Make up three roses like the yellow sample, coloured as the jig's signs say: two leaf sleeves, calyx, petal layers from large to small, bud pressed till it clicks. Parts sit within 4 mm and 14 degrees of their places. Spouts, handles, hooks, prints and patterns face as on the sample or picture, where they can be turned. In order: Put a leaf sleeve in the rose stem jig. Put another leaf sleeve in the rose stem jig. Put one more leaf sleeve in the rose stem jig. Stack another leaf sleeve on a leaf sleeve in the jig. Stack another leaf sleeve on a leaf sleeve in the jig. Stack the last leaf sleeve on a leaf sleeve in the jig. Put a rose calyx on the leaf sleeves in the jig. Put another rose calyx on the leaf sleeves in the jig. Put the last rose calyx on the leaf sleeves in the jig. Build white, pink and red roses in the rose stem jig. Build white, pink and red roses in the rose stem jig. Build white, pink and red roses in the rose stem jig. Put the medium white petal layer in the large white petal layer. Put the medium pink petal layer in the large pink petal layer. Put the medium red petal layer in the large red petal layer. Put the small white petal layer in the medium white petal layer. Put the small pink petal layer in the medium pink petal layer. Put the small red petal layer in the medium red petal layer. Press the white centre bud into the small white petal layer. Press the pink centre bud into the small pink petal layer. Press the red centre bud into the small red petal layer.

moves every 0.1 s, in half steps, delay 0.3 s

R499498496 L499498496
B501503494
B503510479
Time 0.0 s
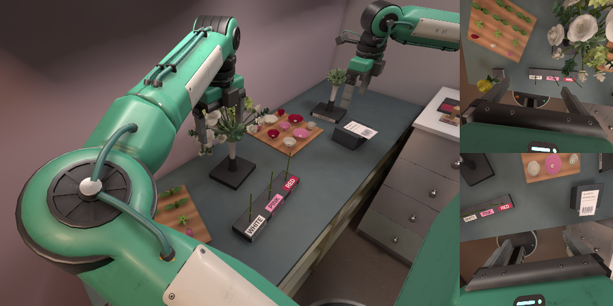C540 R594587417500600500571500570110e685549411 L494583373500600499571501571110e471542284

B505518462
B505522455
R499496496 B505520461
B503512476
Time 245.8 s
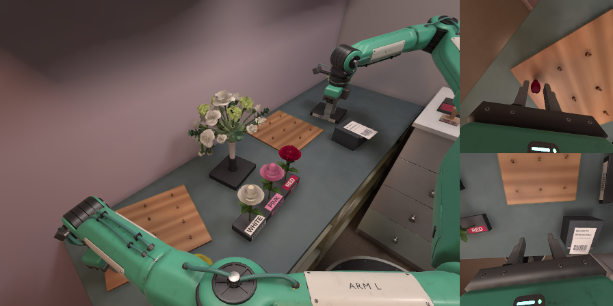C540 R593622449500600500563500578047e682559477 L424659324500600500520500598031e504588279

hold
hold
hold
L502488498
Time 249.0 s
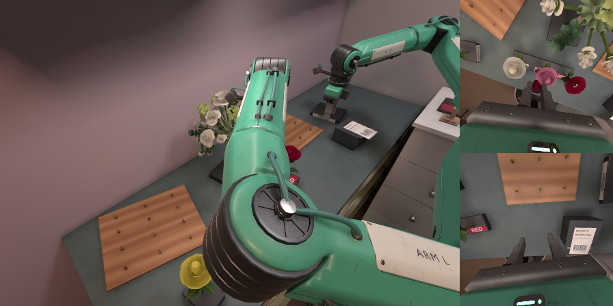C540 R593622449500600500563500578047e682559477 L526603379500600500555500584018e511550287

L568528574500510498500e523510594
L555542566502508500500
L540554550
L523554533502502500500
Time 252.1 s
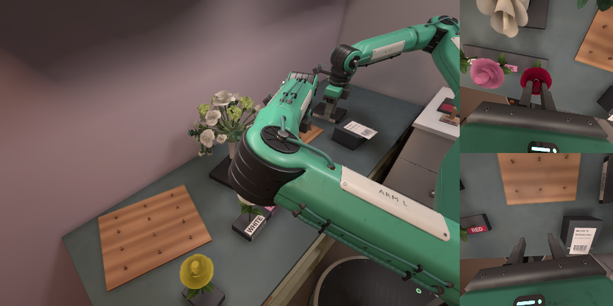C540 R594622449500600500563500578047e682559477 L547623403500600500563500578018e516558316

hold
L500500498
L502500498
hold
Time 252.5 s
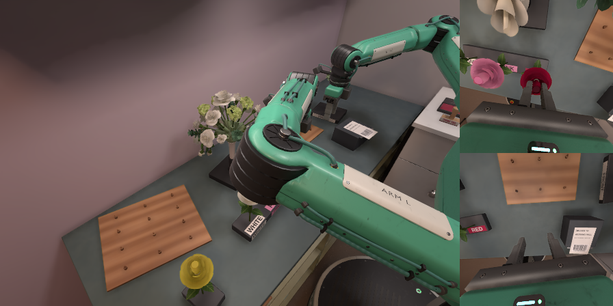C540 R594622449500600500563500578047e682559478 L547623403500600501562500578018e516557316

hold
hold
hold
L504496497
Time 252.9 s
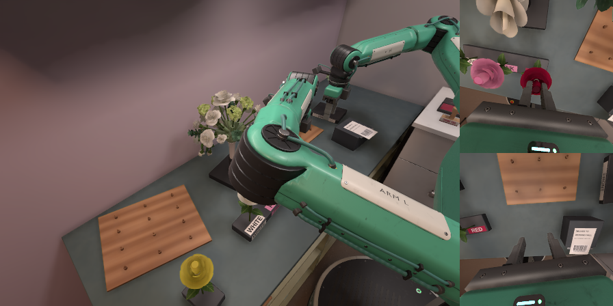C540 R593622450500600500563500578047e682559477 L547623403500600500563500578018e516557316

L504494497
hold
hold
L502498498
hold
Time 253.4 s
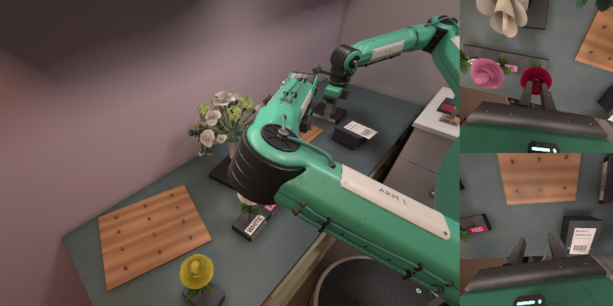C540 R594622449500600500563500578047e682559478 L547623403500600500563500578018e516557316

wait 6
L500498498500500500513
hold
hold
hold
L501492496
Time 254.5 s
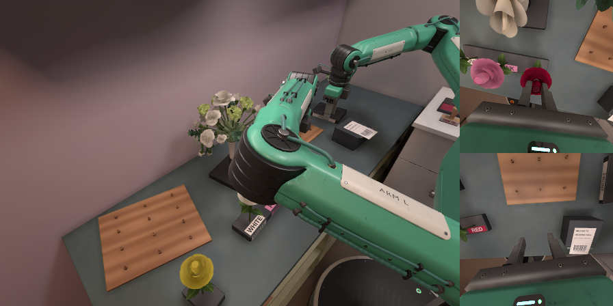C540 R594622450500600500563500578047e682559477 L547623403500600500563500578031e516557316

L503468495
L507442493500500500540
L518420483500500500540
L532412473500500500540e512452484
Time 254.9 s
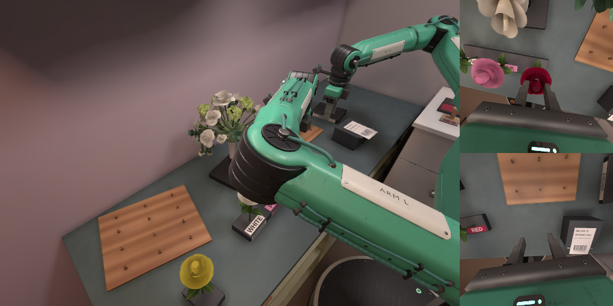C540 R593622450500600500563500578047e682559477 L547621403500600500563500578031e516556316

L543422463
L546440460
L537462466
L525478476
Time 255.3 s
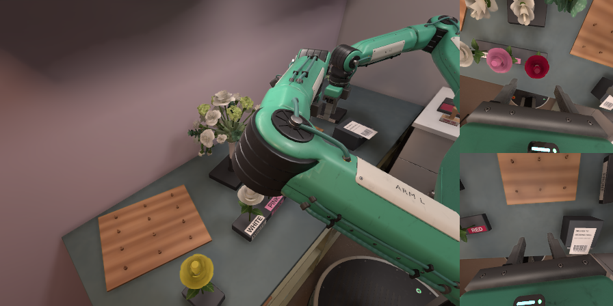C540 R594622449500600500563500578047e682559478 L554604398500600500562500578080e518546312

hold
L503496495
hold
hold
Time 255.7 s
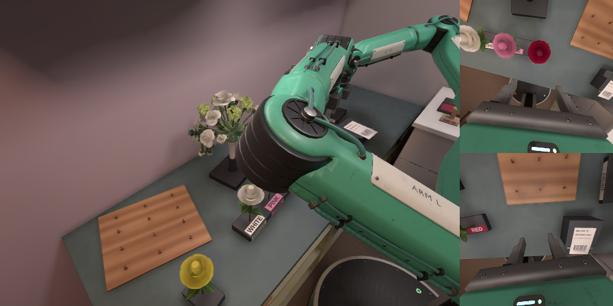C540 R594622449500600500563500578047e682559478 L559598394500600500563500578080e519543310

hold
hold
hold
hold
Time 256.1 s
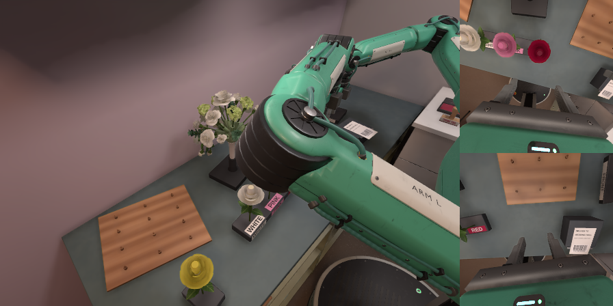C540 R594622449500600500563500578047e682559478 L559598394500600500562500578080e519543310

hold
hold
hold
hold
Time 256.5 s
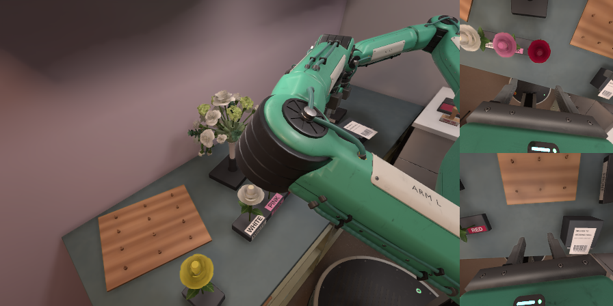C540 R594622450500600500563500578047e682559478 L559598394500600500562500578080e519543310

done
